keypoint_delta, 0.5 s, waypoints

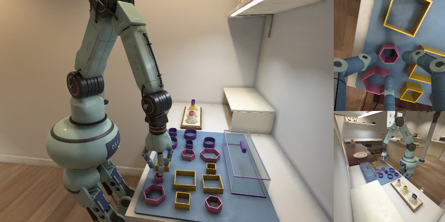R -38 454 562, 0 100 0, 94 1 -34, 45, tips 0 -30 147, 27 15 146, -27 15 146. Base. Camera 525, -1 38 92, 100 2 0

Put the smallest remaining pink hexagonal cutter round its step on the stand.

R499540500495500501503500498t500500500i500500500m500499500 B500500500
